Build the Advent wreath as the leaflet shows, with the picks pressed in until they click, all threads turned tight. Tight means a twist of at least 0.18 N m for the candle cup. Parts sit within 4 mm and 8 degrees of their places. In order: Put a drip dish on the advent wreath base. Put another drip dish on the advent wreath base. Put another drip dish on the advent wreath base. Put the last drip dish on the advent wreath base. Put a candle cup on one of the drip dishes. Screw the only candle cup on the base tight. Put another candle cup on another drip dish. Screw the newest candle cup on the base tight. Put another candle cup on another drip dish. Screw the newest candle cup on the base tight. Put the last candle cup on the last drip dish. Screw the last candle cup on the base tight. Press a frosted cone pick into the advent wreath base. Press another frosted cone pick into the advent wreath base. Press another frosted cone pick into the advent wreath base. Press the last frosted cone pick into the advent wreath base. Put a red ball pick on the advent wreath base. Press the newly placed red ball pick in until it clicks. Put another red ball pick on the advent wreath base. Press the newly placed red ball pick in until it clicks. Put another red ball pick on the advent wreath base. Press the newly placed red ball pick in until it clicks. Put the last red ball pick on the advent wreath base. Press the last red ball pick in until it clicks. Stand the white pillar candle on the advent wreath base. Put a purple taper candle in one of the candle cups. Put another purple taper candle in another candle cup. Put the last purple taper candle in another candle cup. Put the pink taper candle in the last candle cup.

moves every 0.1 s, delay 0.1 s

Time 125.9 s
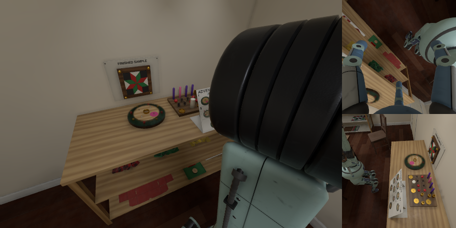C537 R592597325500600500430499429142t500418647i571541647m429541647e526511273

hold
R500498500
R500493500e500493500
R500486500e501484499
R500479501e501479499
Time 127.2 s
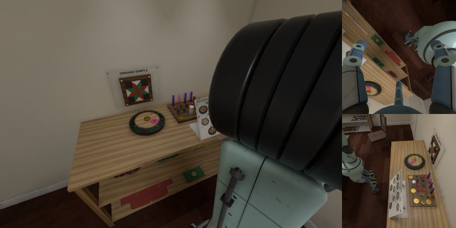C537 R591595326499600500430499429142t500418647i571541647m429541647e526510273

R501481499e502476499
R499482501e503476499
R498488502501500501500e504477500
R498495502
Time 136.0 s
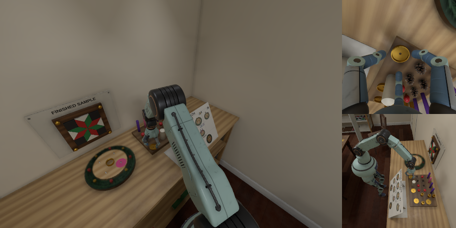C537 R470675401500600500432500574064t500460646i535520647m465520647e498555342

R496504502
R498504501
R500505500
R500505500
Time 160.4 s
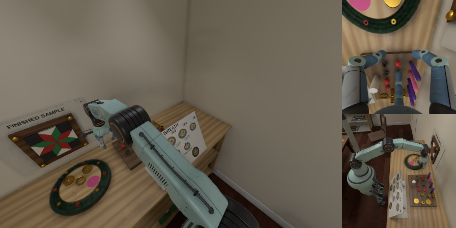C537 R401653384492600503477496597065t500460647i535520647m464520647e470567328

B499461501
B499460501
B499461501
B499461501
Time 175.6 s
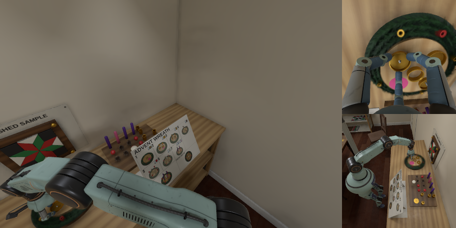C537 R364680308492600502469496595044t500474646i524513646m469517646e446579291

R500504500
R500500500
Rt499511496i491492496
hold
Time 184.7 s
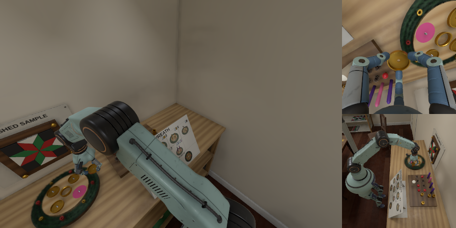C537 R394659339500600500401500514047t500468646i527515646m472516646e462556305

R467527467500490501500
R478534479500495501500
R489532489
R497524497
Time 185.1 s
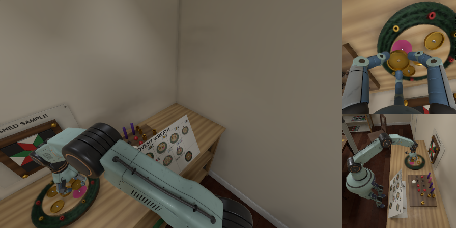C537 R382669327500600501400500501047t500468646i527515646m472516646e455565301

R500513500
Rt500512496i486492495
hold
hold
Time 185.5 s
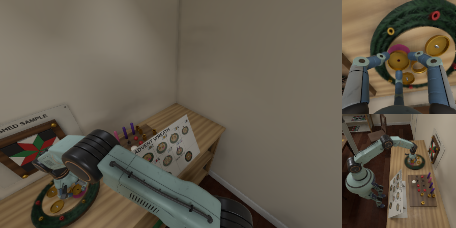C537 R381676326499600500400499501047t500468646i527515646m472516646e453569301

R500500500
R500502500
R500503499
R500504499499500499500
R500503500
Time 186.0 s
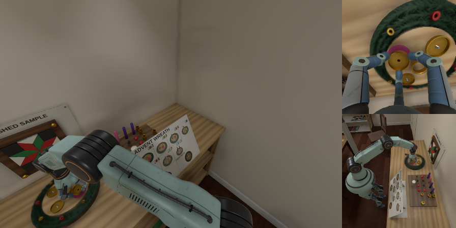C537 R381677326500600500400500501047t500468646i527515646m472516646e453570301

R500502500
R500501500
R500502500
R500502500
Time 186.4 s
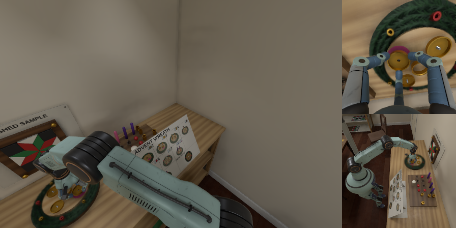C537 R381678326500600500400500501047t500468646i527515646m472516646e452571301

R500502500
R500502500
hold
R500502500
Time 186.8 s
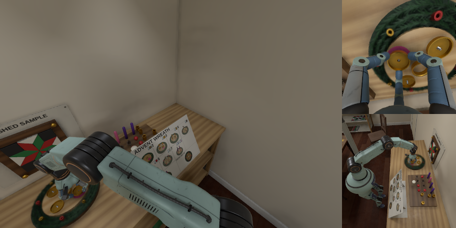C537 R381679326500600500400500501047t500468646i527515646m472516646e452572302

R500503500
R500504500
R500504500
R500504500
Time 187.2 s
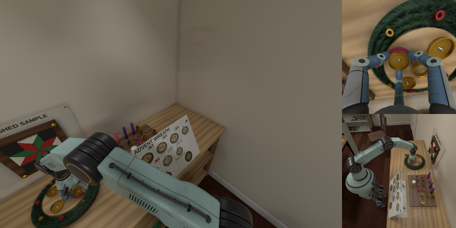C537 R381680326500600500400500501047t500468646i527515646m472516646e452573302

R500503500
R500503500
R500504500
R500505500
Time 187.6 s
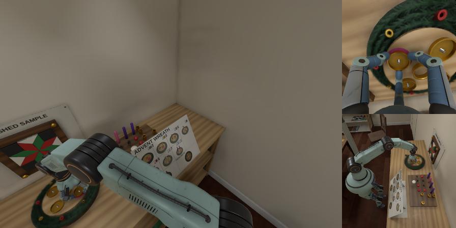C537 R381681326500600500400500501047t500468646i527515646m472516646e451574302

R500500500
Rm514491495
hold
hold
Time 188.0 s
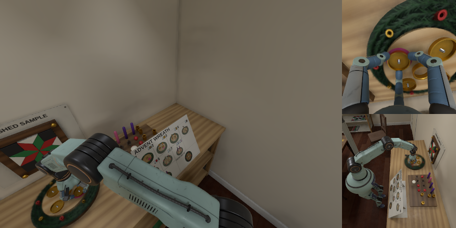C537 R381681326500600500400500501047t500468646i527515646m472516646e451573302

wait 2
Rt500507498i492495498m508495498
Rt500501500i499499500m501499500
Rt500498500i502501500m498501500
Rt500496500i503502500m497502500
Rt500494500i507504500m495503500
Rt500494500i508504500m495503500
Rt500496500i508504500m495503500
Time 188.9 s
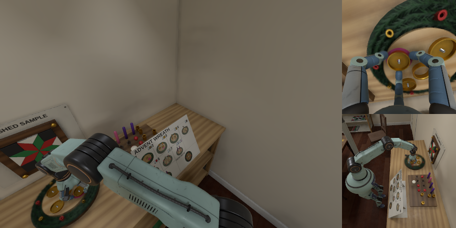C537 R381681326500600500400500501057t500463646i531518647m468518646e451573302

Ri506503500m497502500
R500496500m499501500
R501486501i502502500
R504475505500498500500i498500500m501500500
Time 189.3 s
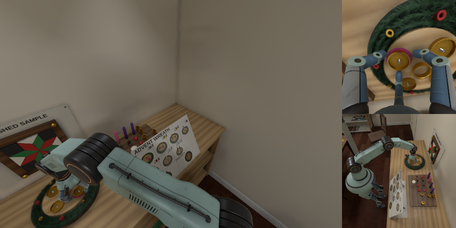C537 R381680326500600500400500501066t500460646i537521647m465520646e452573302

R511467515500496500500i497499500
R519465527500491500500m501499500
R528471538500483500500
R533480544500477499500i499499500
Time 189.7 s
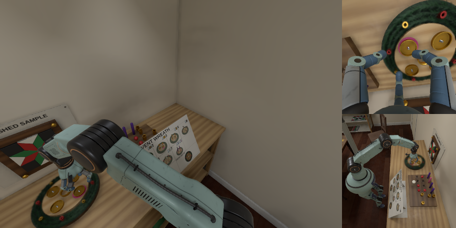C537 R387666335500600500400500490064t500460646i535521647m465520646e457563304

R535486548500474499500
R536491549501474500500
R536494549501474500500
R536496549500474499500
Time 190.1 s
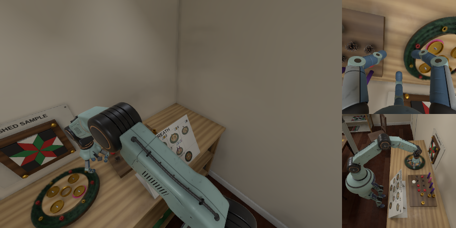C537 R404660358500600500414499449063t500460646i535520647m466520646e468555316

R536497550500474499500
R536496550501474500500
R537496549501473500500
R537496549501473500500
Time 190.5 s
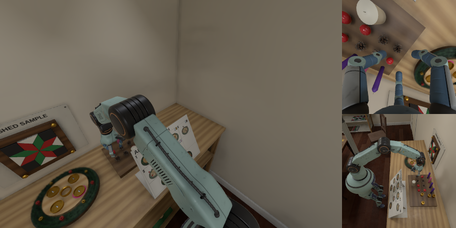C537 R420659380500600499440499420063t500460646i534520647m466520646e476556326

R537497550501473499500
R536497550501474499500
R536499550500474500500
R536503548500474500500
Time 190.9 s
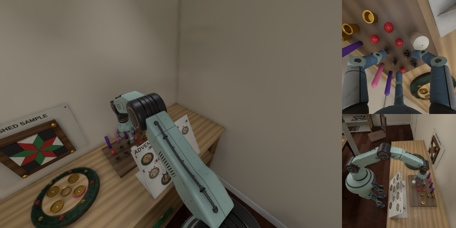C537 R434657399500600500471500404063t500460646i534520647m466520646e482559334

R536509548501475500500
R532517543501480500500
R523527531501489499500
R514530519501495499500
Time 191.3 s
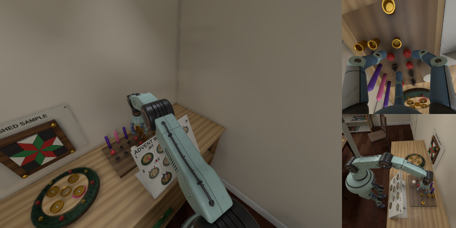C537 R448663418500600499503499400063t500460646i534520647m466520646e489571346

R505526508
R500518502
R499509500
hold
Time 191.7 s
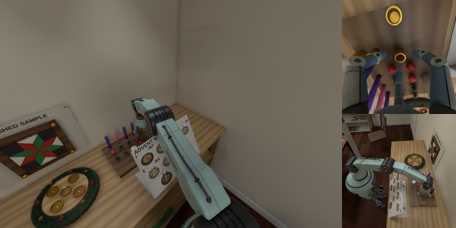C537 R451673422501600500505500400063t500460646i534520647m466520646e490581350

hold
hold
R500502499t500510500i491495500m509495500
R500504499t500503499i496498499m503498499
R501504499t500507499i491495498m509495498
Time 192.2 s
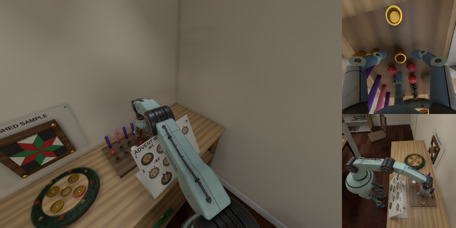C537 R451673422501600500505500400060t500462647i533519647m467519646e490581350

R501504499500500501500t500505500i496497500m504498500
R500504499t500503501i497498501m503499501
R500505499t500503501i498499501m502499501
R500505499t500502499i496498499m503498499
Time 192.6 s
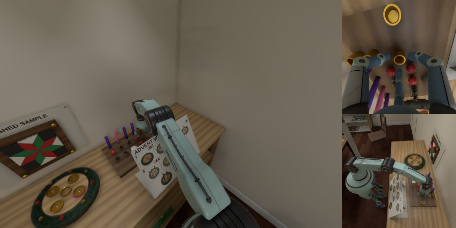C537 R451675421500600500505500400045t500469646i526515647m474515646e490581350

R500504499t500508498i490494497m509494497
R500504499t500503499i497498499m503498499
R500505499t500505499i494496498m506497498
R500505500t500497501i505503502m496503502
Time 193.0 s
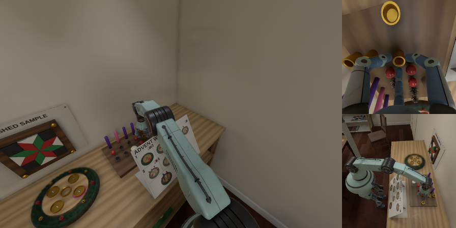C537 R451677421500600500505500400032t500475645i520511645m479512644e490581350

R500504500
R500504500
R500505500m498501501
R500505500
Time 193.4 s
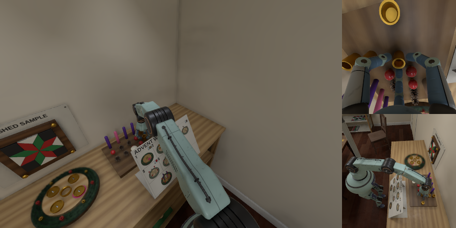C537 R451679421500600500505500400039t500472646i524513647m476514646e489582350

R500504500
R500502500
R500501500
hold
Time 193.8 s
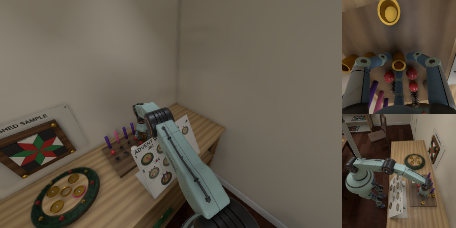C537 R451681421500600500505500400040t500472646i524514647m476514647e489584350

hold
Rt500504501i495498500m504497500
hold
Rt500504500i495497500m504497500
Rt500506500i495497500m505498500
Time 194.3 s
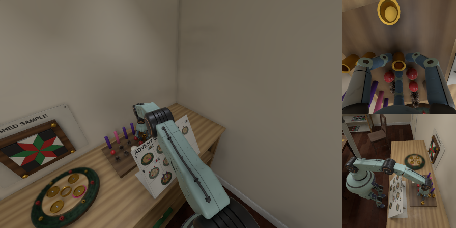C537 R451681421500600500505500400033t500475647i521512647m479512647e489584350

Rt500506500i496497500m505498500
Ri495497500m505498500
Rt500500499i500500499m505497500
Rt500505498i494496497m505496498
Rt500512494i486491492m513492492
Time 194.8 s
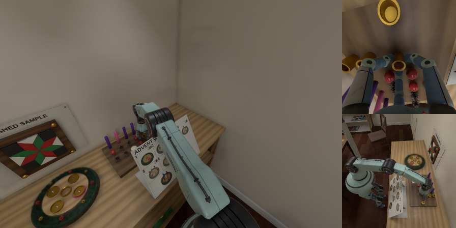C537 R451681421500600500505500400026t500479647i518511647m483510648e489584350

Rt500515494i483490491m515491491
R500498500
R500490500
R499480498
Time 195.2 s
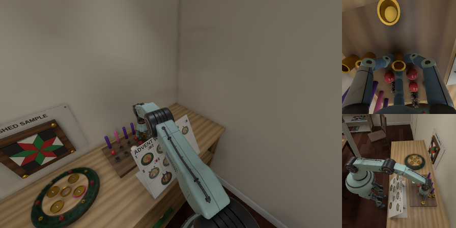C537 R451680420500600500505500400023t500481646i517510646m484510646e489583350

R494467491
R487459483500498500500i483490491m515490491
R477463471500493500500t500515493i481489490m517489490
R470473461500490500500t500517492i479488488m519488488
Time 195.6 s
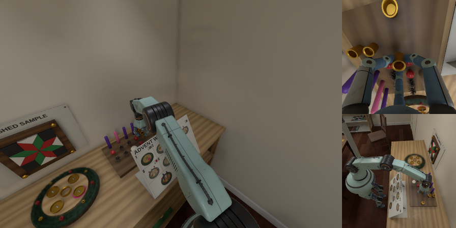C537 R448668417500600500506500400023t500481647i517510646m484510646e489573346

R465482456500488500500t500518491i478487487
R463490453500486500500
R462497452499485500500
R462500452499486500500
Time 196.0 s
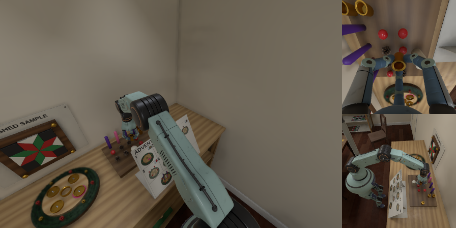C537 R432659396499600501527501404022t500481646i517510646m484510646e481559333

R461501452500486500500
R462502452500486500500
R462502451499486500500
R463502452499486500500
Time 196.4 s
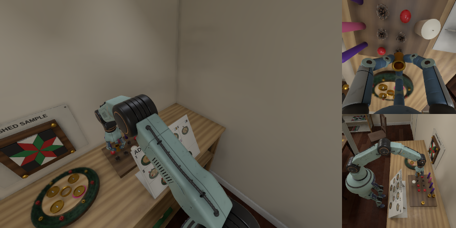C537 R415660375500600501547501412022t500481646i517510646m484510646e472556323

R461501452500486500500
R462502453500486500500
R462502452500486501500m520487487
R462502452499486501500
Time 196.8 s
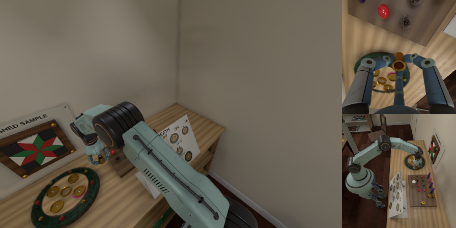C537 R401661356500600500562500422022t500481646i517510646m484510646e466557315

R462501452499486500500
R463502453500486500500
R462502453500486501500
R462504452500486501500
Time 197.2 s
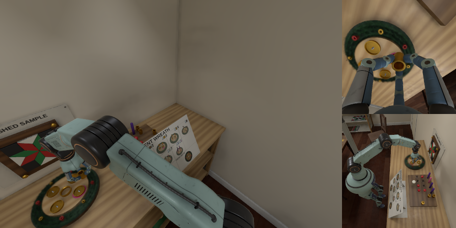C537 R384662335500600500578500437022t500481646i517510646m484510646e457562305

R464506454500488500500
R467508457500490500500
R473511467500493500500
R481514477
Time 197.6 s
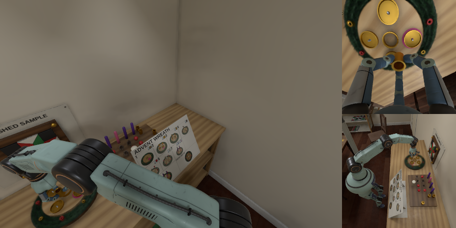C537 R369664315500600500588500452022t500481646i517510646m484510646e449574295

R491516489499499501500
R498515498
R500510501
hold
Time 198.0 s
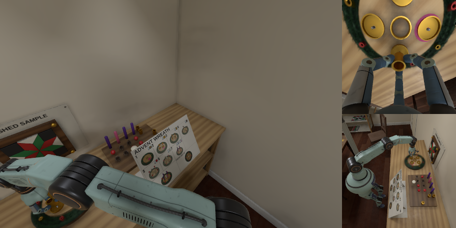C537 R364671309500600500589500455022t500481646i517510646m484510646e445584291

hold
hold
R501499499
R503499498501500500500
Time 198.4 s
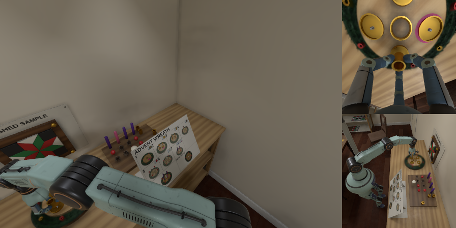C537 R364672309499600500589500455022t500481646i517510646m484510646e445583292

R503501498502500500500
R501503499502500500500
R500504499i480487488
R500504499
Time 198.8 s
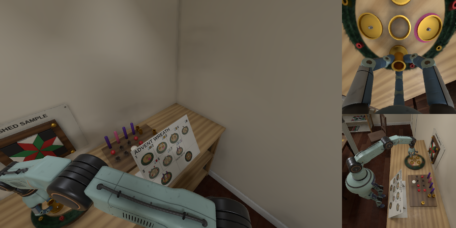C537 R364672309499600502589502455022t500481646i517510646m484510646e446581291

R500504500
hold
R500502500
hold
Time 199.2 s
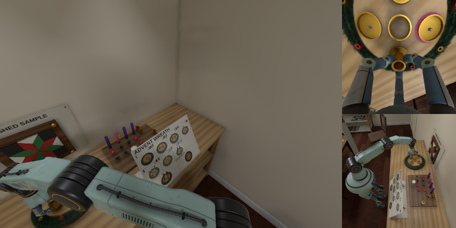C537 R364674309499600502589501455022t500481646i517510646m484510646e445582291

R500501500
R500501500
R501502500
R500502500
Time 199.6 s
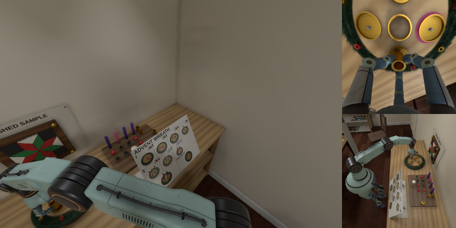C537 R364675309499600502589501455022t500481646i517510646m484510646e445583291

R500502500
R500503500
R500503500
R500503500
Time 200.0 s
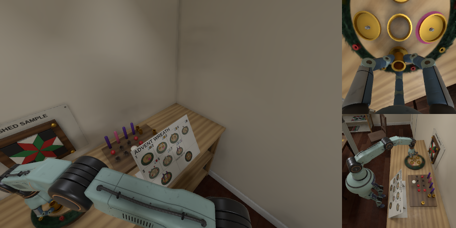C537 R365676309500600502589501455022t500481646i517509646m484510646e445584291

R500503500m519487488
R500505500
R500499500
hold
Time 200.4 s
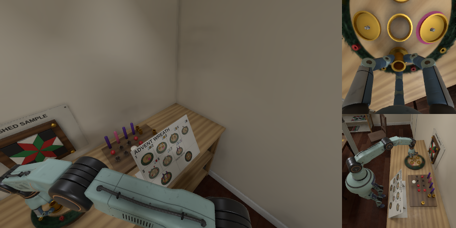C537 R364676309499600502589502455022t500481646i517509646m484509646e445584291

R500500500
hold
hold
hold
R500500500500514501500t501517492i480488489m517487489
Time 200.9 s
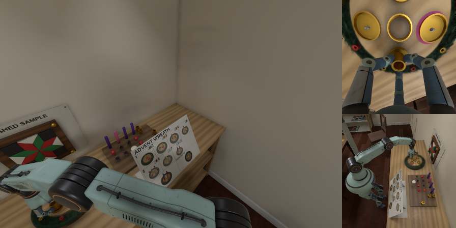C537 R364676309499600502589501455022t500481646i517509646m484509646e445584291

R500500500500529501500t501515493i482489490m516488490
R500500500500541501500t501514493i483490491m514488491
R500500500499548501500t501513494i484491492m513489492
R500500501499552501500t501513494i485491492
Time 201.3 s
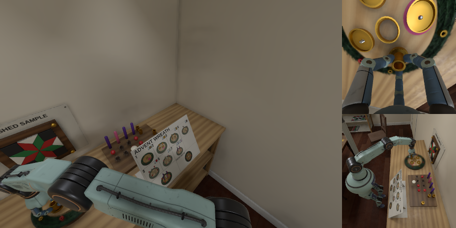C537 R364676309499600502551503414023t500480646i517509646m484509646e445583291

R500500501499553501500i486491493m512490493
R500500501499553502500t501512495
R500500501499553502500t501512495i487491493
R500500501499553501500t501512495
